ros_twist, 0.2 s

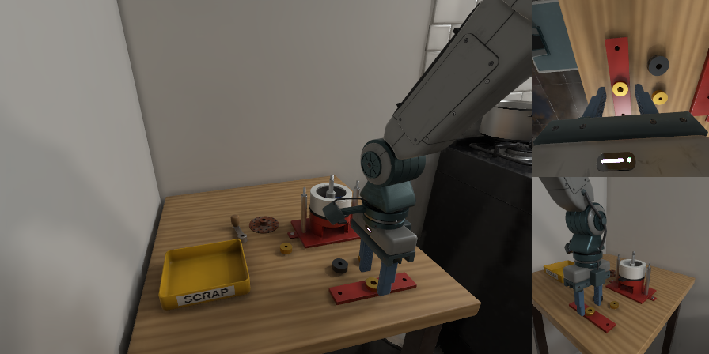R 427 -103 33, -1 -1 -100, 100 0 -1, 48. Camera 93 159 407, 90 -18 -41, -22 -98 -4

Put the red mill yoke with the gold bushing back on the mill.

twist: {linear: {x: 0.000, y: -0.001, z: -0.058}, angular: {x: 0.00, y: 0.00, z: 0.00}}
gripper: {position: 0.048}
